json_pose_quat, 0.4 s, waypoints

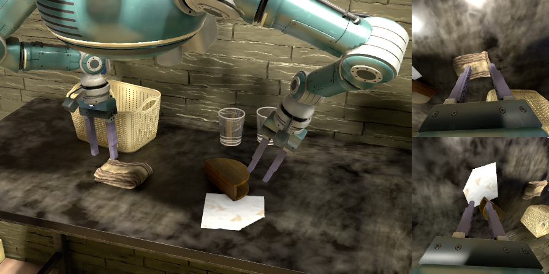R 226 -139 113, -7 39 -92, -28 88 39, 28. L 91 222 80, 2 -6 -100, -28 96 -6, 44. Camera -572 -690 682, 67 59 -45, 67 -74 1
{"right": {"position": [0.226, -0.139, 0.113], "rotation": [0.004, 0.143, -0.969, -0.200], "gripper": 0.028}, "left": {"position": [0.091, 0.222, 0.080], "rotation": [0.007, -0.142, 0.989, -0.031], "gripper": 0.044}}

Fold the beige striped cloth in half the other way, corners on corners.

{"left": {"position": [0.101, 0.215, 0.078], "rotation": [0.005, 0.100, 0.995, -0.020]}}
